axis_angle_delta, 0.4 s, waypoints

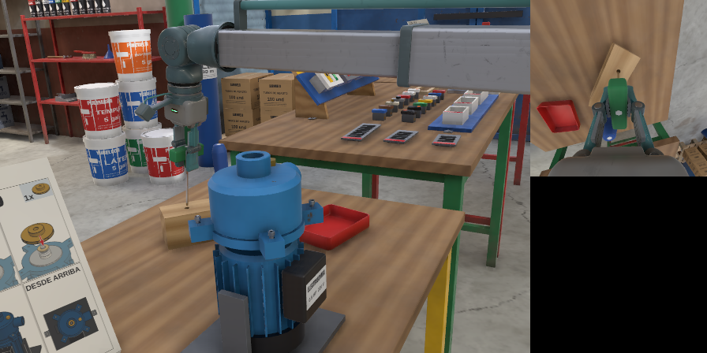R 1127 -63 175, 13 -4 -99, 98 -17 14, 20. Base. Camera 490 680 451, 50 -81 -31, -86 -51 -5

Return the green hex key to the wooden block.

position: 0.3 0.0 -3.2; gripper: 1.1
base: 0.0 0.0 0.0
